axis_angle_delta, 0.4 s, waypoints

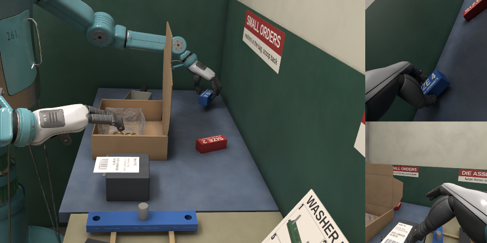R 383 -295 212, 32 68 -66, 91 -2 42, 96, tips 15 -12 123, 21 106 124, 4 106 125. L 680 368 53, 22 11 -97, -91 39 -16, 30, tips 16 -23 124, 21 -68 125, 4 -69 125. Base. Camera 540 -966 561, 3 90 -42, 100 -1 7

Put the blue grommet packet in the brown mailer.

right position: 0.0 0.0 0.0
left position: -12.0 1.5 5.3; rotation: -0.11 0.04 0.99 8.5; gripper: 1.6; thumb: 0.1 -1.4 -0.3; index: 0.0 1.0 -0.3; middle: 0.0 0.5 -0.1
base: 0.0 0.0 0.0
